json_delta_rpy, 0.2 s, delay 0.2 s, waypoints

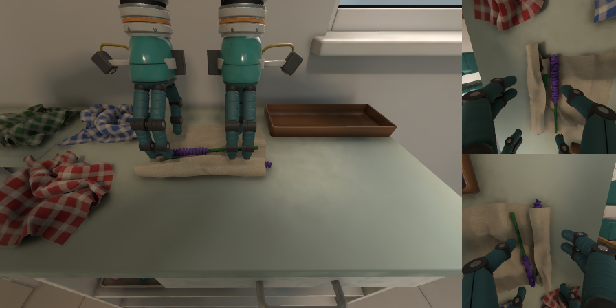R 439 -14 867, -18 0 -98, -98 1 18, 72, tips 0 -45 146, 12 44 147, -12 44 147. L 439 108 867, -20 1 -98, 98 -4 -20, 72, tips 0 45 145, 12 -43 147, -12 -44 147. Base. Head 0 42. Camera 192 0 1049, 74 0 -67, 0 -100 0

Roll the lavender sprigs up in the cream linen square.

{"right": {"position": {"x": 0.0, "y": 0.0, "z": -10.0}, "rotation": {"roll": 0.0, "pitch": -0.2, "yaw": 0.0}, "thumb": {"thumb_x": 0.0, "thumb_y": -0.3, "thumb_z": 0.0}, "index": {"index_x": 0.0, "index_y": 0.4, "index_z": 0.0}, "middle": {"middle_x": 0.0, "middle_y": 0.4, "middle_z": 0.0}}, "left": {"position": {"x": 0.0, "y": -5.0, "z": -10.0}, "rotation": {"roll": 0.0, "pitch": 0.0, "yaw": -0.1}, "thumb": {"thumb_x": 0.0, "thumb_y": 0.3, "thumb_z": 0.0}, "index": {"index_x": 0.0, "index_y": -1.0, "index_z": 0.0}, "middle": {"middle_x": 0.0, "middle_y": -0.6, "middle_z": 0.0}}, "base": {"forward": -0.1, "left": 0.3, "turn_left": 0.0}}
